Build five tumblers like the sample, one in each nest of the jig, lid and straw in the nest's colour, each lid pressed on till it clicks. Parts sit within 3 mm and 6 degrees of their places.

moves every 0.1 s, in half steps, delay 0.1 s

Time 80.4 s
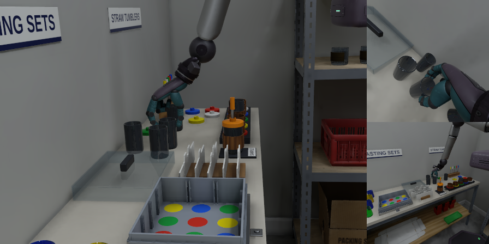C515 R481581549500600500400500501049t515513625i524578626m506576626r490540566l479539559e540447556

Rt500499500i500494500
Rt500504500i500499500m500497499
Rt501513499i499497499m500494498r500501498l500501498
Rt501520497i499495498m500491497r500500497l501500497
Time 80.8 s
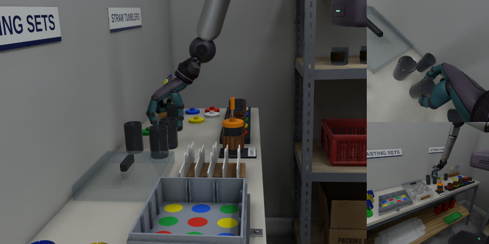C515 R481581549500600500400500501048t515511625i524574626m506574626r490540566l479539559e540447556

Rt501519497i499492498r500500497l501500497
Rt501519497i499491498m500490497r500500497l501501497
Rr500500497l501500498
Rr500500497l500500498
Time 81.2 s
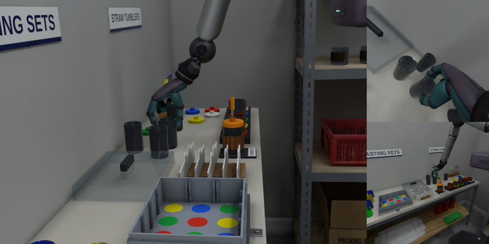C515 R481582549500600500400500501045t515514624i524575625m506574625r490540562l479539556e540447556

R505488502i499491499r500500497l500500498
R511470503500498500500
R531450508500494500500r500501498l500501498
R562436515500490500500
